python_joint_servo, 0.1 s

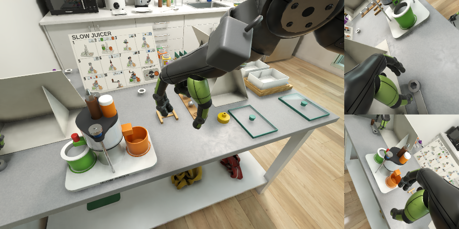R joints 112 36 -71 120 101 -77 36, 343 -15 1127, 0 0 -100, 57 82 0, 51, tips 15 14 124, 24 79 125, 7 80 125, -10 40 66, -22 39 60. L joints 85 74 -83 49 117 -93 -88, 418 581 909, -9 10 -99, -42 90 12, 51, tips 15 -14 125, 24 -80 125, 7 -80 125, -10 -40 66, -21 -40 59. Torso joints 361. Base. Head 0 41. Camera 106 2 1337, 75 0 -66, 0 -100 0
right.servo_j([1.960, 0.623, -1.240, 2.086, 1.762, -1.340, 0.634])
right.gripper.move(0.051)
right.move_thumb(0.015, 0.014, 0.124)
right.move_index(0.024, 0.079, 0.125)
right.move_middle(0.007, 0.080, 0.125)
right.move_ring(-0.010, 0.040, 0.066)
right.move_little(-0.022, 0.039, 0.060)
left.servo_j([1.488, 1.290, -1.448, 0.854, 2.047, -1.618, -1.543])
left.gripper.move(0.051)
left.move_thumb(0.015, -0.014, 0.125)
left.move_index(0.024, -0.080, 0.125)
left.move_middle(0.007, -0.080, 0.125)
left.move_ring(-0.010, -0.040, 0.066)
left.move_little(-0.021, -0.040, 0.059)
torso.move(0.361)
base.move(0.000, 0.000, 0.000)
head.move(0.000, 0.722)

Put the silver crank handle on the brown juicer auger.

right.servo_j([1.959, 0.624, -1.240, 2.085, 1.763, -1.341, 0.633])
right.gripper.move(0.050)
right.move_index(0.023, 0.080, 0.125)
right.move_little(-0.021, 0.040, 0.059)
left.servo_j([1.421, 1.286, -1.447, 0.847, 2.075, -1.566, -1.575])
left.gripper.move(0.050)
head.move(-0.002, 0.723)
